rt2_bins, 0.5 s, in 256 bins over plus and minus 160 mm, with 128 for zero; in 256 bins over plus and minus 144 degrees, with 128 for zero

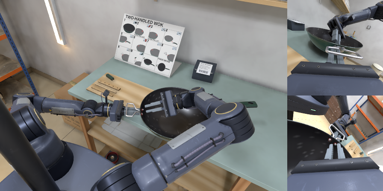R 464 -45 89, -44 82 -35, 49 55 67, 13. L 440 -4 67, 45 -89 -1, -87 -44 19, 7. Base. Camera -97 -351 746, 64 38 -67, 51 -86 0

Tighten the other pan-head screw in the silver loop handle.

0 124 136 125 138 105 135 225 128 128 128 128 128 128 244 128 128 128
